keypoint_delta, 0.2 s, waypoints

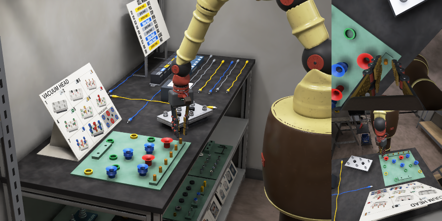R 56 933 1943, 0 100 0, 94 0 34, 26. Camera 1006, 0 40 92, 100 1 0

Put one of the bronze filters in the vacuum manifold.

R501503495
